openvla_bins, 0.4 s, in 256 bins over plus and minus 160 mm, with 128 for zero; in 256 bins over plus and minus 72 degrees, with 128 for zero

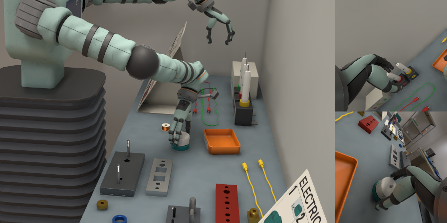R 44 78 1420, -3 92 39, -48 33 -81, 78, tips 13 -6 104, 18 85 105, 3 84 105. L 172 -239 1507, -4 92 40, -100 -6 4, 44, tips 13 -11 105, 18 -68 105, 4 -68 105. Base. Camera 672, 3 -92 -40

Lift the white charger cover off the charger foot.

128 127 127 126 204 161 244 128 128 128 128 128 128 128 128 128 128 128 128 128 128 128 139 128 128 128 128 128 128 128 128 128 128 128 128
